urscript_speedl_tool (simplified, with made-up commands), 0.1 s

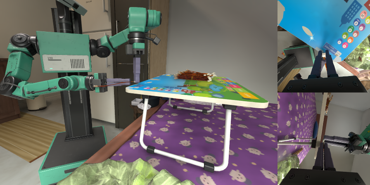R -46 83 532, 98 -6 -19, -4 -99 9, 2. L -8 72 536, 0 100 1, 29 1 -96, 12. Camera 835, 0 23 97, 100 0 0

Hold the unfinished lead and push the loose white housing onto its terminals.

right: speedl(in_tool([0.000, 0.000, 0.000, 0.00, 0.00, 0.00]), a=5)
right: rq_move(255)
left: speedl(in_tool([-0.007, -0.002, 0.000, 0.00, 0.00, 0.00]), a=5)
left: rq_move(254)
